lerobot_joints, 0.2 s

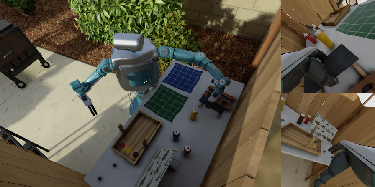R joints 14 54 40 128 80 -99 1, 395 -402 273, 16 6 -99, 93 33 17, 96, tips 15 -12 123, 21 106 124, 4 106 125. L joints 49 69 -40 60 111 -73 -76, 480 523 68, 0 0 -100, -60 80 0, 61, tips 15 -9 124, 21 -88 125, 4 -82 125. Torso joints 279. Base. Camera 1128 -8 1330, -59 -1 -81, 19 97 -15
{"right_j1.pos": 14.5, "right_j2.pos": 54.5, "right_j3.pos": 39.5, "right_j4.pos": 128.1, "right_j5.pos": 79.5, "right_j6.pos": -98.6, "right_j7.pos": 1.2, "right_grip.pos": 100, "right_thumb_x.pos": 15.1, "right_thumb_y.pos": -12.0, "right_thumb_z.pos": 123.1, "right_index_x.pos": 21.2, "right_index_y.pos": 105.6, "right_index_z.pos": 124.3, "right_middle_x.pos": 4.1, "right_middle_y.pos": 106.3, "right_middle_z.pos": 125.3, "left_j1.pos": 49.2, "left_j2.pos": 69.3, "left_j3.pos": -40.1, "left_j4.pos": 60.3, "left_j5.pos": 111.3, "left_j6.pos": -72.9, "left_j7.pos": -76.3, "left_grip.pos": 64, "left_thumb_x.pos": 15.0, "left_thumb_y.pos": -8.8, "left_thumb_z.pos": 124.3, "left_index_x.pos": 21.0, "left_index_y.pos": -87.5, "left_index_z.pos": 125.3, "left_middle_x.pos": 4.2, "left_middle_y.pos": -82.4, "left_middle_z.pos": 124.9, "t1.pos": 278.9, "forward.pos": 0.0, "left.pos": 0.0, "turn_left.pos": 0.0}

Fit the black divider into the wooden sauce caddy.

{"right_j1.pos": 14.4, "right_j2.pos": 54.4, "right_j3.pos": 39.5, "right_j4.pos": 127.8, "right_j5.pos": 79.4, "right_j6.pos": -98.5, "right_j7.pos": 0.9, "right_grip.pos": 100, "right_thumb_x.pos": 15.0, "right_thumb_y.pos": -12.0, "right_thumb_z.pos": 123.1, "right_index_x.pos": 21.2, "right_index_y.pos": 105.6, "right_index_z.pos": 124.3, "right_middle_x.pos": 4.0, "right_middle_y.pos": 106.3, "right_middle_z.pos": 125.3, "left_j1.pos": 49.3, "left_j2.pos": 69.3, "left_j3.pos": -40.1, "left_j4.pos": 60.7, "left_j5.pos": 111.2, "left_j6.pos": -72.8, "left_j7.pos": -75.9, "left_grip.pos": 48, "left_thumb_x.pos": 16.9, "left_thumb_y.pos": -27.7, "left_thumb_z.pos": 122.4, "left_index_x.pos": 20.3, "left_index_y.pos": -73.8, "left_index_z.pos": 125.2, "left_middle_x.pos": 4.2, "left_middle_y.pos": -80.6, "left_middle_z.pos": 124.9, "t1.pos": 278.9, "forward.pos": 2.1, "left.pos": -8.6, "turn_left.pos": 0.9}
